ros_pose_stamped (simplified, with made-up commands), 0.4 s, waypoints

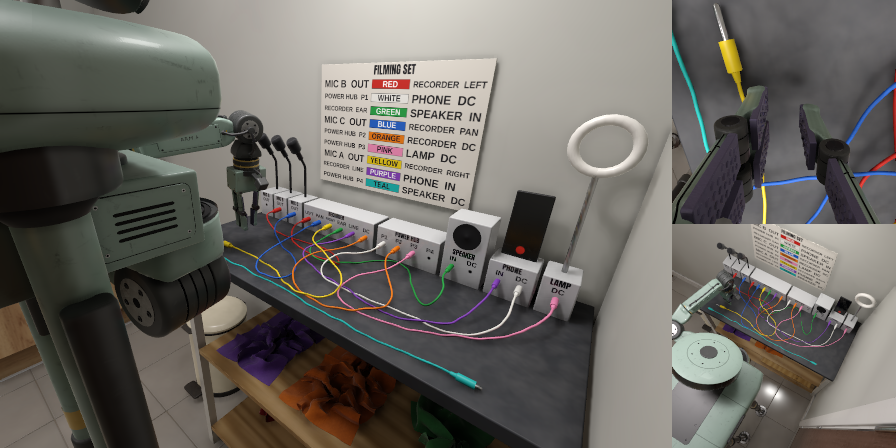R 552 282 929, 2 10 -99, 99 -13 1, 22. Base. Camera 59 -414 1252, 73 58 -37, 63 -78 3
pose: {position: {x: 0.5524, y: 0.2815, z: 0.9288}, orientation: {x: -0.751, y: -0.658, z: -0.040, w: 0.031}}
gripper: {position: 0.0219}
base: {forward: 0.0000, left: 0.0000, turn_left: 0.000}

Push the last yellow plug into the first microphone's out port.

pose: {position: {x: 0.5173, y: 0.3070, z: 0.9017}, orientation: {x: -0.702, y: -0.710, z: -0.035, w: 0.036}}
